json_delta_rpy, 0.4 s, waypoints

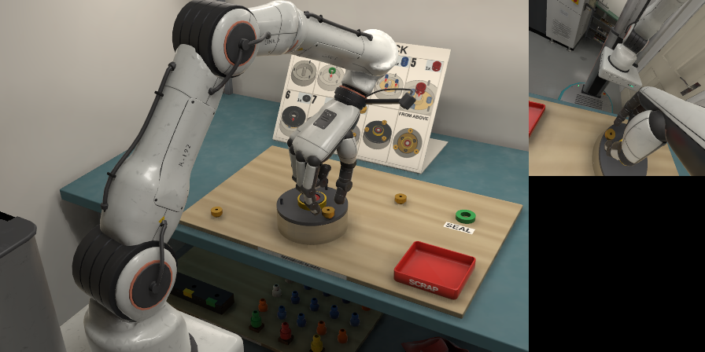R 522 -86 103, -1 -2 -100, -92 39 0, 21, tips 22 37 176, 21 97 178, 9 61 105, -14 57 94, -31 55 85. Base. Camera -450 -595 776, 72 49 -49, 53 -85 -6

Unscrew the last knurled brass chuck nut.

{"arm": {"position": {"x": 0.6, "y": -1.4, "z": -8.9}, "rotation": {"roll": 1.5, "pitch": 0.0, "yaw": -29.3}, "grip": 0.10, "thumb": {"thumb_x": 0.1, "thumb_y": 4.9, "thumb_z": 0.1}, "index": {"index_x": -0.6, "index_y": -5.1, "index_z": 0.3}, "middle": {"middle_x": 0.0, "middle_y": 0.5, "middle_z": 0.0}, "ring": {"ring_x": 0.0, "ring_y": 1.0, "ring_z": 0.0}, "little": {"little_x": 1.0, "little_y": 0.0, "little_z": 0.0}}}
